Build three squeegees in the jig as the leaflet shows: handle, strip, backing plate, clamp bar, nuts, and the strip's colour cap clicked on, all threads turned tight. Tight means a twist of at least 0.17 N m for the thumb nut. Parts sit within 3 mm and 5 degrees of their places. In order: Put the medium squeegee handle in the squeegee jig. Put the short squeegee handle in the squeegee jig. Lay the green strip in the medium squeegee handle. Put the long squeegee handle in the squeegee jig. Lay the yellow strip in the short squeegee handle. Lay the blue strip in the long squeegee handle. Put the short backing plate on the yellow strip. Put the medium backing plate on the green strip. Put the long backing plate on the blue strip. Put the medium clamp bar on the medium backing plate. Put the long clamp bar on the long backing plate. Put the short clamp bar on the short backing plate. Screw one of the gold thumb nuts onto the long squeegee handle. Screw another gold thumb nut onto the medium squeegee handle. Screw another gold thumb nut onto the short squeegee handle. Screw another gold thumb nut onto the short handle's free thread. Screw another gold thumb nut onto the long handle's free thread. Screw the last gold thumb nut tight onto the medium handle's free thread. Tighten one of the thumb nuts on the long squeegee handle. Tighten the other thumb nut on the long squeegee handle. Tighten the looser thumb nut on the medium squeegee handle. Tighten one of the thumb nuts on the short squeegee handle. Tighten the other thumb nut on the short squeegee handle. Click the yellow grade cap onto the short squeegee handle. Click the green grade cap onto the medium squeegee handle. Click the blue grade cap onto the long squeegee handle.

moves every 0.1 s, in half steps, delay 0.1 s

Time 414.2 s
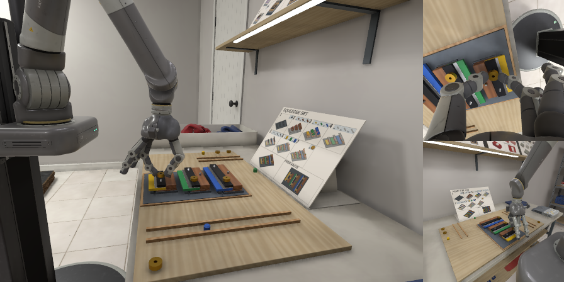C513 R462563417498600500400498509019t500477676i530605671m500520678r470606671e406415407

hold
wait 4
R499504498r500501499
R499508498i500501500
R500508500i500502499m500495499e507506485
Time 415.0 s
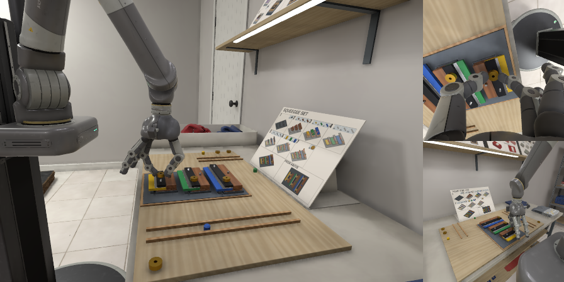C513 R462564417498600500401498510019t500477676i530605671m500520678r470606671e406415406

R500508500i500502499r500502499e506506481
R500506500t500504499i500502499r500502499e504506485
R500506500i500502499m500494498r500502499e505504489
Ri500502499r500501499
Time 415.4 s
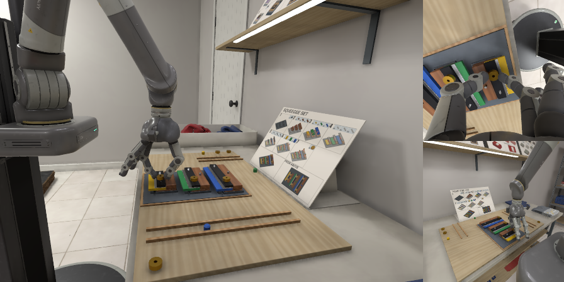C513 R462565417497600500401497510019t500477676i530607670m500520679r470608670e407416403

Rr500501499
hold
hold
R500502500501548502500
R502502499501596502500
